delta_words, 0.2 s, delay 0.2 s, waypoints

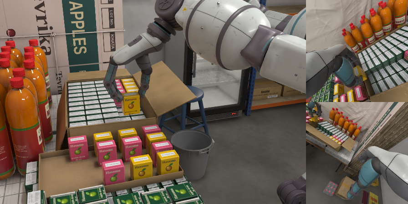R 170 195 1429, 0 100 0, -96 0 -26, 119, tips 21 -14 152, 30 130 154, 6 130 155. L -66 335 807, -3 100 -1, 96 3 28, 42, tips 21 -24 153, 34 -86 154, 9 -85 155. Base. Camera 622, 0 41 91, 100 0 0

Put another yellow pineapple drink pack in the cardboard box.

R right 0 tipaway 0t500500500 L left 10 away 90 ccw 1 close 14t501490498i499504499m500506498 B500500500
